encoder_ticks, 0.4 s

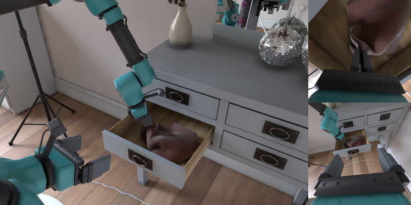R joints 39 37 130 105 57 -8, 464 -305 860, 77 55 -30, 60 -80 7, 94. L joints -6 73 84 97 -19 74, 668 50 624, 38 -4 -93, -12 -99 0, 7. Camera 515 -730 1290, 18 79 -58, 97 -22 0
2493,2467,3529,3246,2700,1954,94,1979,2874,3000,3154,1836,2893,7

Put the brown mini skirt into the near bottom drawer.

2493,2468,3529,3246,2700,1955,94,1986,2908,2978,3109,1839,2934,6
